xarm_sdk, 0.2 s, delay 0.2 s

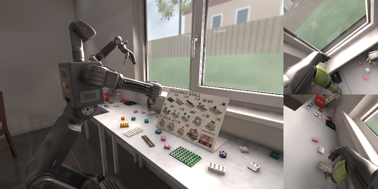R 582 8 827, 0 3 -100, 39 92 3, 44, tips 15 18 124, 24 76 125, 6 76 125, -10 40 66, -21 39 60. L 542 236 1216, 0 0 -100, -100 0 0, 96, tips 15 12 123, 21 -106 124, 4 -106 125, -13 -107 122, -28 -104 102. Base. Camera -240 -909 1234, 61 76 -22, 78 -63 -3
right.set_servo_cartesian([581.5, 8.5, 827.2, 178.4, -0.4, 156.9])
right.set_gripper_position(387)
right.move_thumb(14.9, 17.6, 124.1)
right.move_index(23.7, 76.3, 125.5)
right.move_middle(6.5, 76.3, 125.4)
right.move_ring(-10.0, 40.2, 66.0)
right.move_little(-21.5, 38.9, 59.6)
left.set_servo_cartesian([542.1, 236.3, 1216.0, 179.9, 0.0, -89.9])
left.set_gripper_position(850)
left.move_thumb(15.0, 12.0, 123.1)
left.move_index(21.1, -105.6, 124.2)
left.move_middle(4.0, -106.2, 125.3)
left.move_ring(-12.5, -106.9, 121.5)
left.move_little(-28.1, -104.4, 102.2)
base.move(0.0, 0.0, 0.0)

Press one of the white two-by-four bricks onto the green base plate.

right.set_servo_cartesian([596.0, 12.8, 805.7, 180.1, 0.3, 157.8])
right.set_gripper_position(390)
right.move_thumb(15.1, 17.8, 124.3)
right.move_index(23.6, 76.4, 125.4)
right.move_middle(6.5, 76.5, 125.5)
right.move_ring(-10.0, 40.6, 66.3)
right.move_little(-21.0, 38.9, 59.5)
left.set_servo_cartesian([541.3, 236.2, 1216.3, 179.8, 0.0, -89.9])
base.move(-0.1, -0.1, 0.0)
